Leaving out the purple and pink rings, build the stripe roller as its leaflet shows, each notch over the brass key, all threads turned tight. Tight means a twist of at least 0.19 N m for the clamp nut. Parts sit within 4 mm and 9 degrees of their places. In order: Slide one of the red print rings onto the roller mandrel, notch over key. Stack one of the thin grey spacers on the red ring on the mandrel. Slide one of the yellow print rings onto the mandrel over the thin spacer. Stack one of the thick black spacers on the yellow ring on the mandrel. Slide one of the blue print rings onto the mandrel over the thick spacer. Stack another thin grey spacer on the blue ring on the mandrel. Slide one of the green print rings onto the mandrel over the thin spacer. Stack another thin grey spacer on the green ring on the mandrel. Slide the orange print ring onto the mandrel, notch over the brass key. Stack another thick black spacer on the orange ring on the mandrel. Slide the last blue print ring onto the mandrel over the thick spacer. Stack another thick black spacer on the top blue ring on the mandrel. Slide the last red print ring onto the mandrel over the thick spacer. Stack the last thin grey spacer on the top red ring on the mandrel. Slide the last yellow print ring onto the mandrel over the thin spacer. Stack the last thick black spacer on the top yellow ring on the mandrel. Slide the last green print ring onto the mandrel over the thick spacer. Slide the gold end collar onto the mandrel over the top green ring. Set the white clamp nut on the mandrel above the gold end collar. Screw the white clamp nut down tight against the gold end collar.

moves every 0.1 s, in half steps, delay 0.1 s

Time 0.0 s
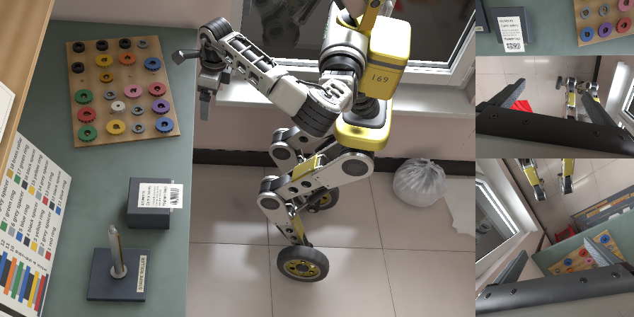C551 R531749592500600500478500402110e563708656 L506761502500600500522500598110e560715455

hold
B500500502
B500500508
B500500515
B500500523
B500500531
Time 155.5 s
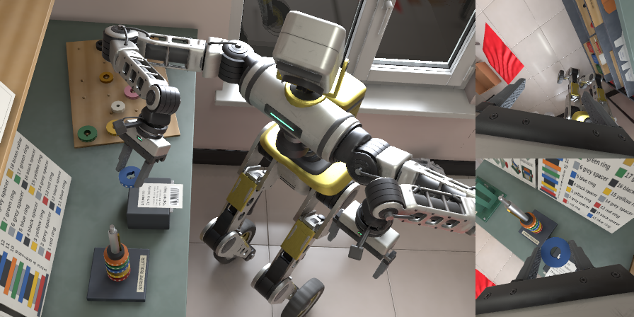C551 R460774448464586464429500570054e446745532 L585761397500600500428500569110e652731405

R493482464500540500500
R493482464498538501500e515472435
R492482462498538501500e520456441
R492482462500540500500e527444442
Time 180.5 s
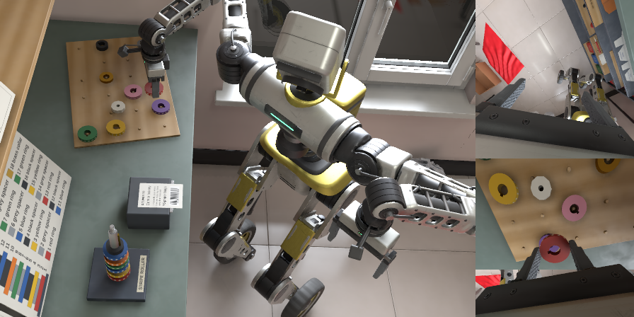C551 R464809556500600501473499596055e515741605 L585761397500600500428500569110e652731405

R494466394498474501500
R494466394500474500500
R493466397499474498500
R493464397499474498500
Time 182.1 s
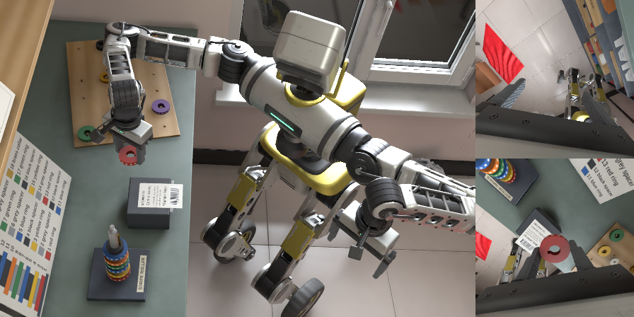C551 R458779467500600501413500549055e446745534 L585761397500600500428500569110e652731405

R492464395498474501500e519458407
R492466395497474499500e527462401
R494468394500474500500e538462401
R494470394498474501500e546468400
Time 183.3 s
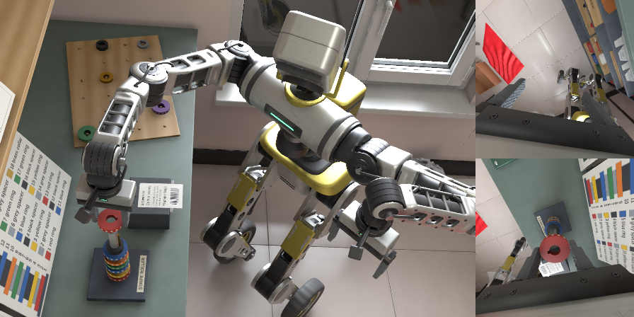C551 R455767414500600500401500511055e469730483 L585761397500600500428500569110e652731405

R498500496
R499502498
hold
R500500500
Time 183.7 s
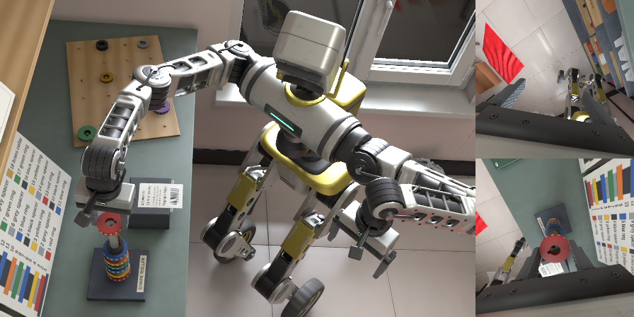C551 R455767413500600500401500511055e470730481 L585761397500600500428500569110e652731405

R500502500
R503516501499500498500
R505532502
R504536500
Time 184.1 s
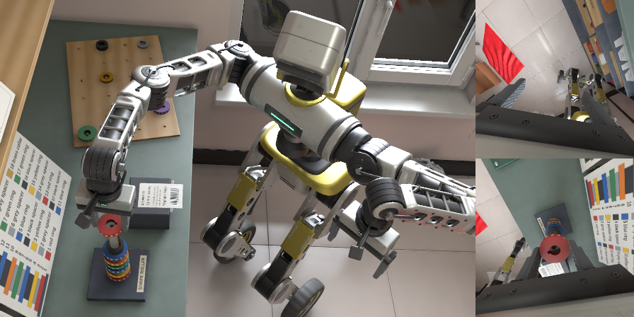C551 R455770413500600500401500511055e470731481 L585761397500600500428500569110e652731405

R502532499
R500528500
R500526500
R500520500
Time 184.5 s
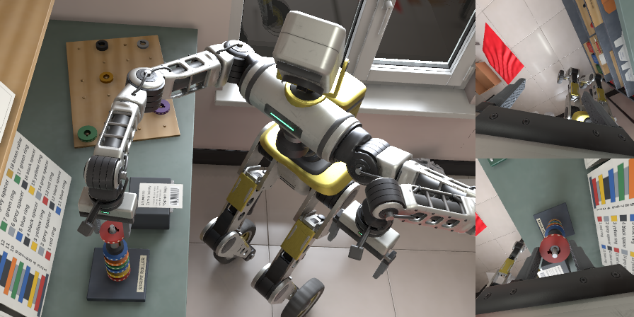C551 R456776413500600500401500511055e467735483 L585761397500600500428500569110e652731405

R500516500
hold
hold
R500500500500498500500
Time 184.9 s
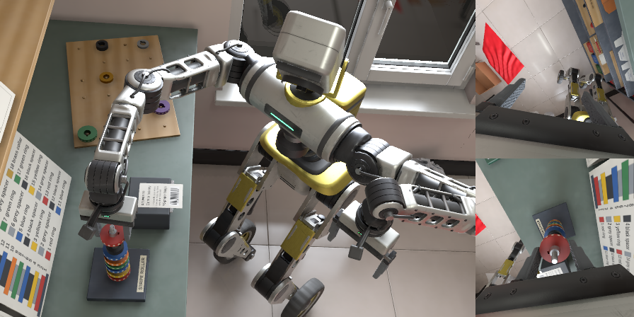C551 R456779413500600500401500511055e466736483 L585761397500600500428500569110e652731405

hold
hold
R500516500
R502532499
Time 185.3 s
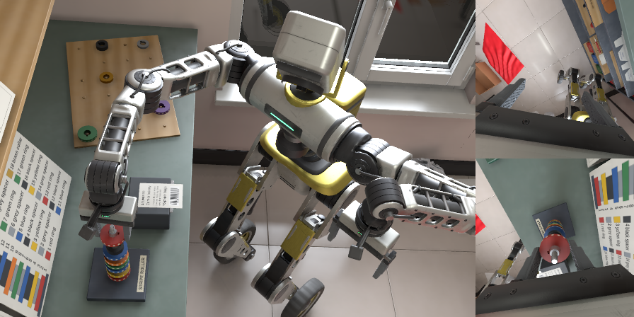C551 R456779413500600500401500510055e466736483 L585761397500600500428500569110e652731405

R500540500
R500538500
R501528502
R500518500500500500510
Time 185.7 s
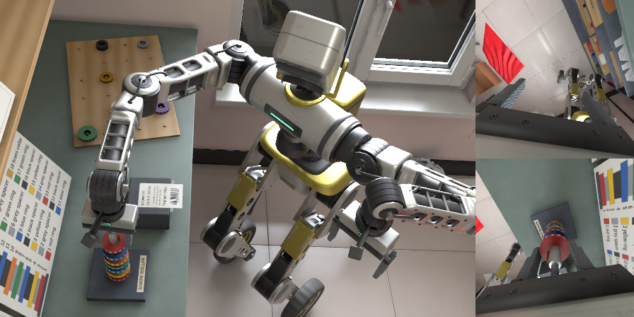C551 R456788413500600500401500510055e464741484 L585761397500600500428500569110e652731405

hold
hold
R500500500
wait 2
R500474500
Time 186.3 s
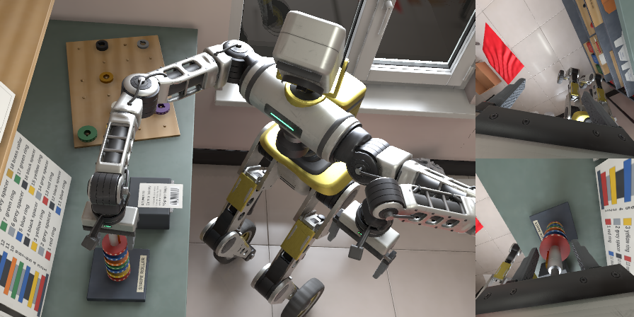C551 R456789413500600500401500510065e464741484 L585761397500600500428500569110e652731405

R500446500500500500484
R500420500
R501408502
R501412508
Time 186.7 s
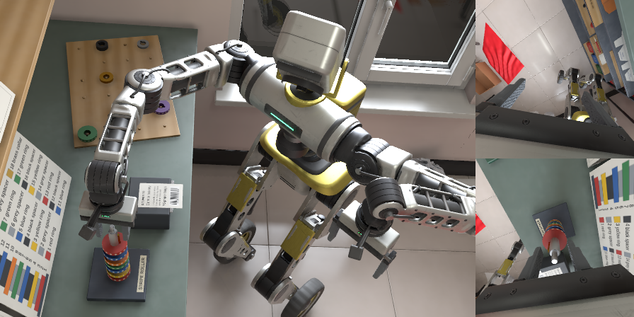C551 R456777413500600500401500510049e466736483 L585761397500600500428500569110e652731405

R501430522
R497456554
R495478585
R495500605
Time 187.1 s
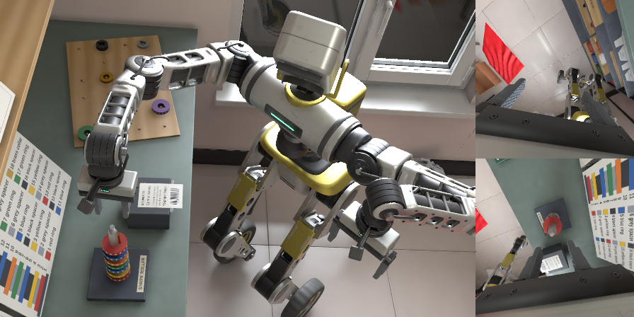C551 R456764421500600500400500510049e465729487 L585761397500600500428500569110e652731405

R496514608e444494613
R497524610e456496615
R497528610
R497530610
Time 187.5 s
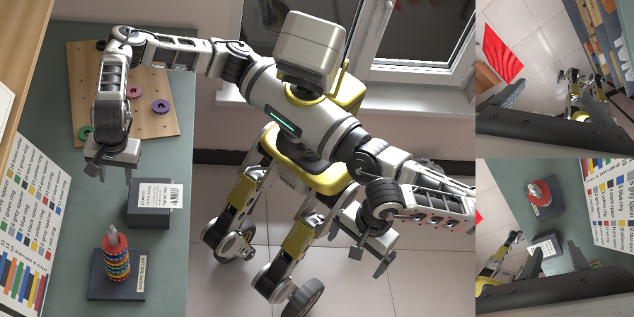C551 R455767446500600499400500510049e451729517 L585761397500600500428500569110e652731405

R497530610
R499532609
R498532607502500499500
R496532608
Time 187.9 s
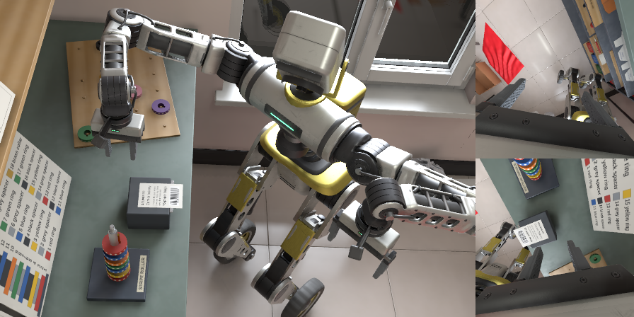C551 R454773469500600499401500510049e448735539 L585761397500600500428500569110e652731405

R496530608
R496530608
R496530608
R496530608
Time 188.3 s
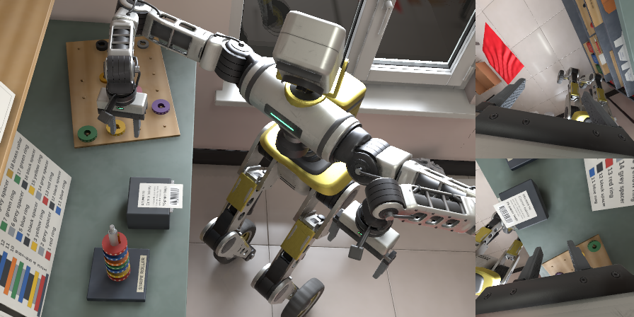C551 R453779489500600500400500510049e451741557 L585761397500600500428500569110e652731405

R498530607
R498530606
R496528606
R496528606
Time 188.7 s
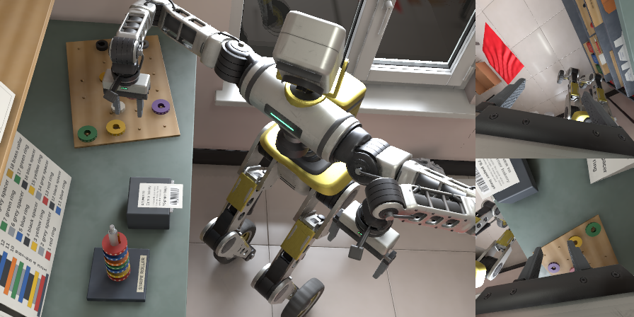C551 R453785512500600500400500510049e462750578 L585761397500600500428500569110e652731405

R496530608
R498530606
R498530606e600510559
R498528606e606484554
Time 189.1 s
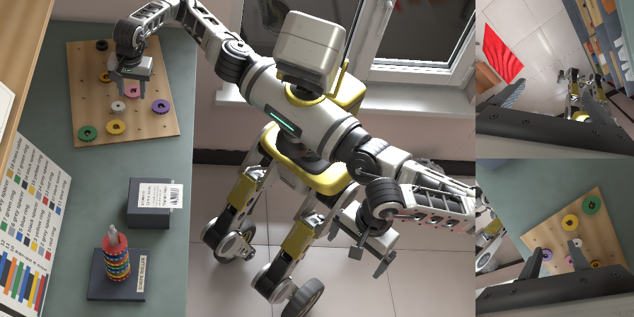C551 R452792535500600499400500510049e481758595 L585761397500600500428500569110e652731405

R496528608e607462546
R496528608e599464532
R496528608501498502500
R496528606
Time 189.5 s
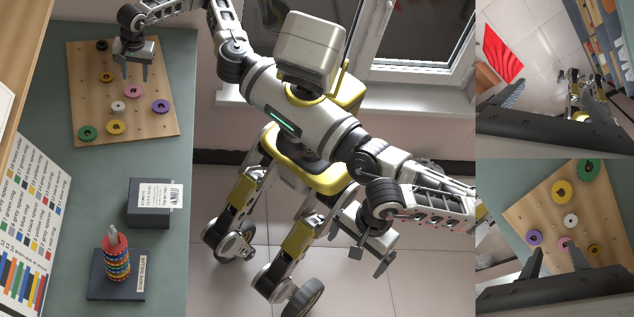C551 R451798558500600500400500510049e503753604 L585761397500600500428500569110e652731406

R496528606
R496528606502500499500e548504505
R496530606e539512500
R498530606
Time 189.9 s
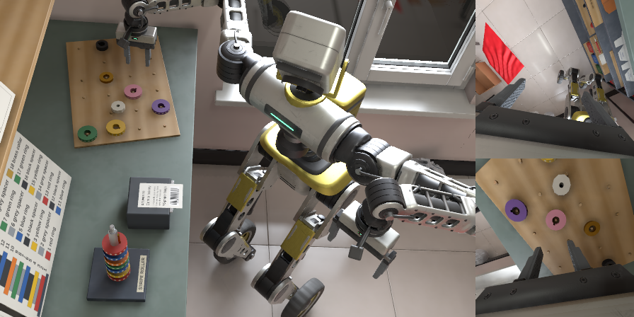C551 R450804581500600500400500509049e517753606 L585761397500600500428500569110e652731405

R498530606
R498528606
R496528606e500508500
R496526602e497516499
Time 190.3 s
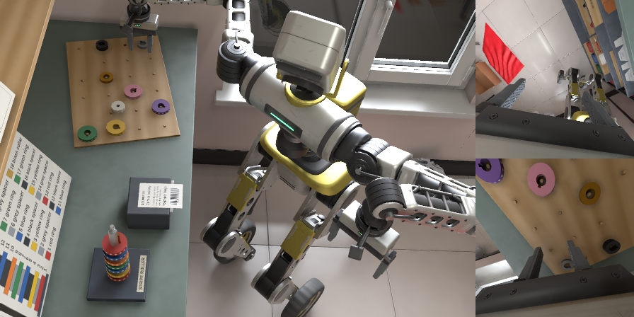C551 R450810603500600500400500509049e522754606 L585761397500600500428500569110e652731405

R497524590
R498520571
R497516554
R496510537
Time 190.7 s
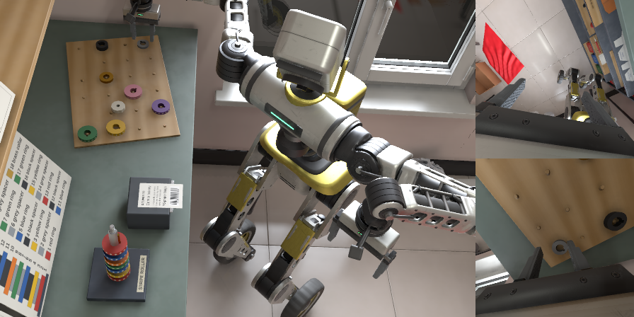C551 R449815621500600500400500509049e520756606 L585761397500600500428500569110e652731405

R498506525
R499504513
R499502507
R499500503500498500500
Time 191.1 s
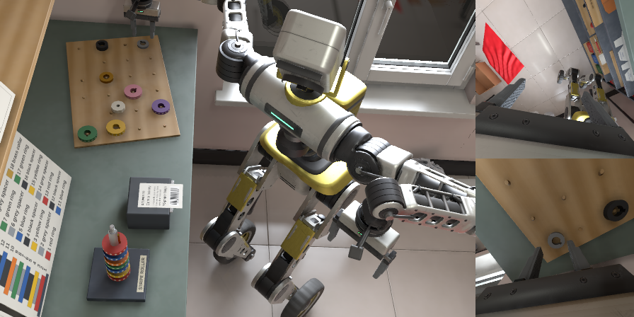C551 R449817626500600500400500509049e518756606 L585761397500600500428500569110e652731405

hold
hold
hold
R498516501
R496534502
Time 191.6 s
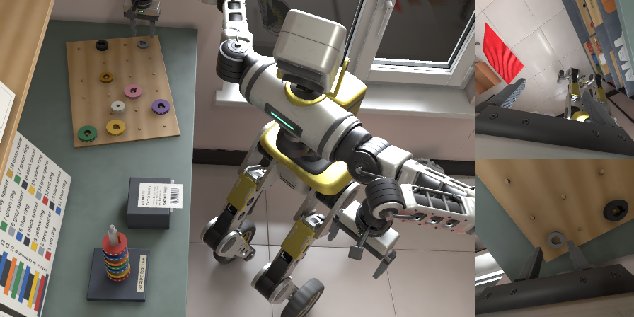C551 R449817626500600500400500508049e518756606 L585761397500600500428500569110e652731405

R494542501
R498538501e491522499
R500528500
R500518500
